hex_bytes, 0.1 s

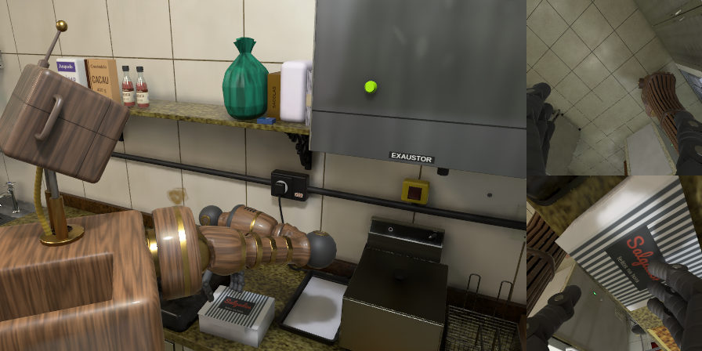R -122 750 1019, 15 96 -24, 78 4 62, 72, tips 0 -46 145, 23 44 147, 0 44 147, -23 44 147. L -1086 352 844, 0 100 0, 95 0 33, 126, tips 0 76 145, 23 -74 147, 0 -74 147, -23 -74 147. Camera 888, 0 34 94, 100 0 0

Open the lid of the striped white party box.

8008008008008008006D6800800800800800800800800800800800800800800800800800800000800800800800800800800800800800800800
